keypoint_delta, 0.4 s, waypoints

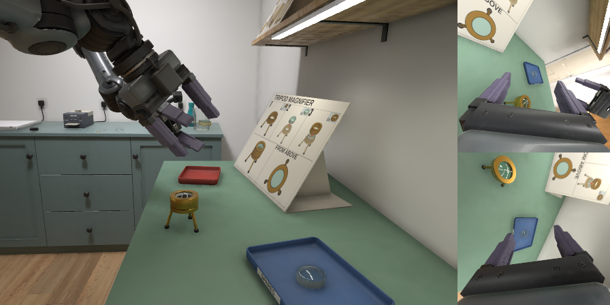R -54 86 520, 59 76 27, 53 -62 58, 80. L -84 134 749, 80 27 -53, -20 -72 -66, 90. Base. Camera 317, 1 23 97, 100 -2 0

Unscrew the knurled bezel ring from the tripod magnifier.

R497535568432515512494544450 L479552483441549465520459489 B500500500
